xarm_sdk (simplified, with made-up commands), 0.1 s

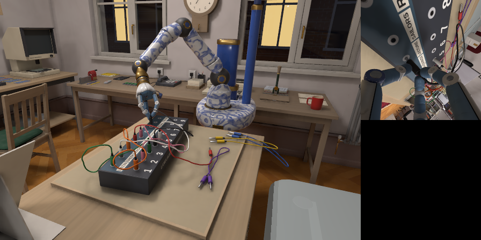R 535 -205 127, 56 47 -68, 52 44 73, 13, tips 0 -26 146, 8 2 146, -8 2 146. Base. Camera 1405 236 478, -88 -31 -36, -33 94 1
arm.set_servo_cartesian([535.1, -205.0, 127.1, 133.0, 0.3, 130.4])
arm.set_gripper_position(75)
arm.move_thumb(0.0, -26.3, 146.4)
arm.move_index(8.2, 2.3, 145.9)
arm.move_middle(-7.7, 1.9, 145.6)
base.move(0.0, 0.0, 0.0)

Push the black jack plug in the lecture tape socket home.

arm.set_servo_cartesian([533.9, -205.7, 122.9, 133.0, 0.3, 130.4])
arm.set_gripper_position(115)
arm.move_index(-12.6, -2.0, 133.0)
arm.move_middle(13.9, -0.5, 132.8)
base.move(-0.1, 0.0, 0.0)
